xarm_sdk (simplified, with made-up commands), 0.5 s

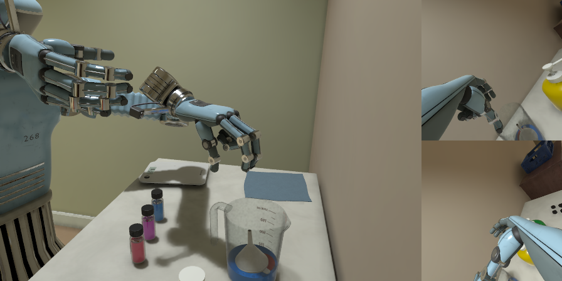R 528 -35 1176, 56 83 -10, 80 -56 -20, 108, tips 16 23 126, 25 155 127, 7 155 127, -11 156 122, -28 156 103. L 647 130 984, 31 -5 -95, -94 15 -31, 67, tips 16 -48 129, 26 -131 128, 7 -132 127, -10 -63 71, -21 -61 63. Camera 897 -382 1224, -47 82 -32, 87 50 0
right.set_servo_cartesian([528.2, -35.2, 1175.7, -116.8, -77.2, -7.7])
right.set_gripper_position(850)
right.move_thumb(16.1, 22.8, 126.3)
right.move_index(24.9, 155.3, 127.3)
right.move_middle(6.5, 155.1, 127.3)
right.move_ring(-11.4, 155.8, 122.5)
right.move_little(-28.0, 155.9, 103.0)
left.set_servo_cartesian([646.8, 130.2, 983.7, -162.0, -0.2, -99.1])
left.set_gripper_position(530)
left.move_thumb(16.0, -47.9, 128.7)
left.move_index(25.8, -131.5, 127.7)
left.move_middle(7.0, -131.9, 127.3)
left.move_ring(-9.6, -62.6, 71.5)
left.move_little(-20.5, -60.7, 63.1)

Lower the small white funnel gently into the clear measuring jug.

right.set_servo_cartesian([528.2, -35.2, 1175.7, -116.8, -77.2, -7.8])
left.set_servo_cartesian([621.3, 133.7, 1004.4, -158.1, 0.0, -99.1])
left.set_gripper_position(551)
left.move_thumb(15.9, -45.4, 127.8)
left.move_index(25.7, -131.7, 127.7)
left.move_middle(7.0, -132.1, 127.7)
left.move_ring(-9.9, -62.7, 71.7)
left.move_little(-19.5, -60.8, 63.0)
